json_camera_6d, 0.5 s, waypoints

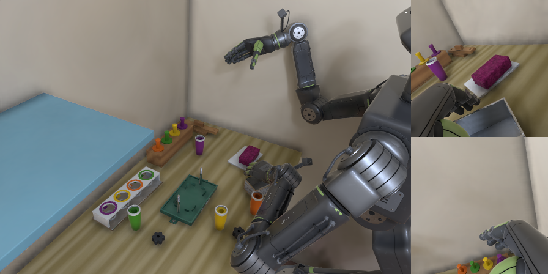R 120 -266 1106, -62 77 -18, -69 -42 60, 96, tips 15 -12 123, 21 106 124, 4 106 125, -13 107 122, -28 104 102. L 212 161 1139, 6 61 79, 51 66 -55, 96, tips 15 9 124, 21 -102 125, 4 -102 125, -13 -103 122, -28 -102 104. Base. Camera 817, 5 -82 -58
{"right": {"position": [0.120, -0.266, 1.106], "rotation": [-0.385, -0.488, -0.784, -0.688, -0.415, 0.596], "gripper": 0.096, "thumb": [0.015, -0.012, 0.123], "index": [0.021, 0.106, 0.124], "middle": [0.004, 0.106, 0.125], "ring": [-0.013, 0.107, 0.122], "little": [-0.028, 0.104, 0.102]}, "left": {"position": [0.212, 0.161, 1.139], "rotation": [0.856, -0.438, 0.274, 0.513, 0.662, -0.546], "gripper": 0.096, "thumb": [0.015, 0.009, 0.124], "index": [0.021, -0.102, 0.125], "middle": [0.004, -0.102, 0.125], "ring": [-0.013, -0.103, 0.122], "little": [-0.028, -0.102, 0.104]}, "base": [0.000, 0.000, 0.000]}

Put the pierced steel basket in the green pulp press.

{"right": {"position": [0.120, -0.266, 1.106], "rotation": [-0.384, -0.488, -0.784, -0.688, -0.416, 0.595], "gripper": 0.096, "thumb": [0.015, -0.012, 0.123], "index": [0.021, 0.106, 0.124], "middle": [0.004, 0.106, 0.125], "ring": [-0.013, 0.107, 0.122], "little": [-0.028, 0.104, 0.102]}, "left": {"position": [0.212, 0.161, 1.139], "rotation": [0.856, -0.438, 0.274, 0.514, 0.662, -0.546], "gripper": 0.079, "thumb": [0.015, -0.001, 0.124], "index": [0.021, -0.093, 0.126], "middle": [0.004, -0.093, 0.125], "ring": [-0.012, -0.094, 0.122], "little": [-0.028, -0.101, 0.103]}, "base": [0.000, 0.000, 0.000]}
